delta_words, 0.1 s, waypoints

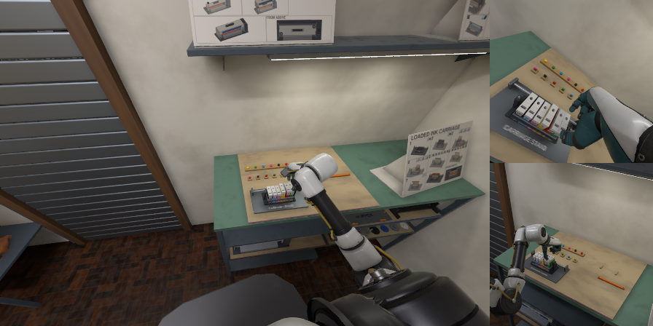R 199 545 447, 0 100 0, -14 0 99, 26, tips 15 18 124, 15 74 126, 6 44 74, -10 40 66, -22 39 60. Base. Camera 665, 0 69 72, 100 0 0

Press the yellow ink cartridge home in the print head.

R left 8 near 1 tipleft 1 close 10t500509500i500495500m500500499r500500499l500500499 B500500500
